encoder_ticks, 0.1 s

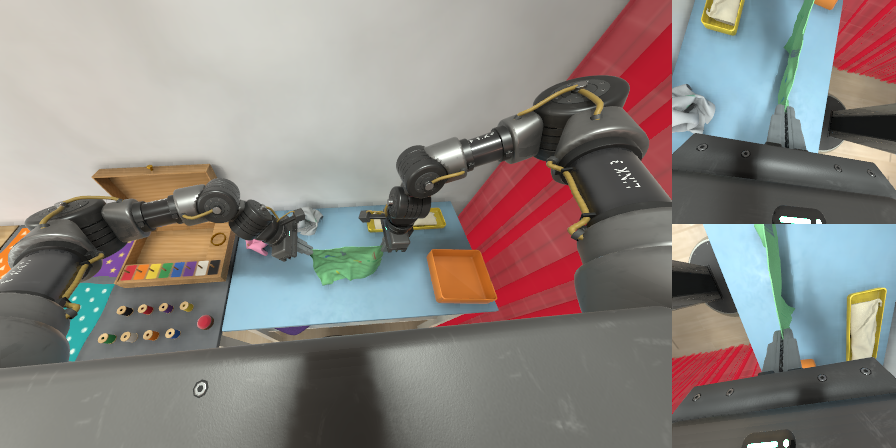R joints 90 27 -118 119 -61 -13 89, 413 -177 242, 0 7 -100, 100 -1 0, 2. L joints 63 32 -87 110 -53 -13 64, 426 51 231, -1 -56 -83, -100 1 1, 2. Torso joints 916. Base. Head -5 57. Camera 120 -6 838, 54 -5 -84, -9 -100 0
3073,2356,706,3404,1353,1902,3056,2,2763,2415,1055,3300,1447,1896,2781,2,916,0,0,2048,1992,2697

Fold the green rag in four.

3063,2354,706,3371,1361,1906,3027,0,2761,2410,1055,3280,1451,1903,2766,0,916,0,0,2048,1994,2697
